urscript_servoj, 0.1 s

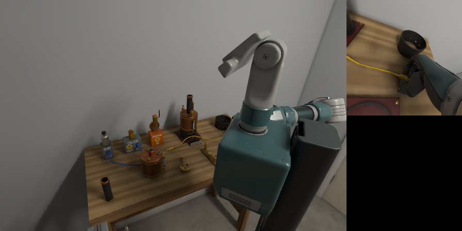R joints 87 140 -119 122 -133 29 -116, 182 -535 2, 18 16 -97, 59 -81 -3, 15, tips 17 26 106, 17 68 107, 7 44 72, -10 40 62, -22 39 58. Torso joints 691. Base. Camera 19 494 701, 43 -76 -49, -87 -50 0
servoj([1.5113, 2.4478, -2.0851, 2.1304, -2.3206, 0.5054, -2.0254])
rq_move(216)
set_thumb([0.017, 0.026, 0.106])
set_index([0.017, 0.068, 0.107])
set_middle([0.007, 0.044, 0.072])
set_ring([-0.010, 0.040, 0.062])
set_little([-0.022, 0.039, 0.058])
set_torso([0.691])
set_base([0.000, 0.000, 0.0000])

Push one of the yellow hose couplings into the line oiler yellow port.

set_middle([0.007, 0.043, 0.074])
set_ring([-0.010, 0.040, 0.066])
set_little([-0.021, 0.039, 0.060])
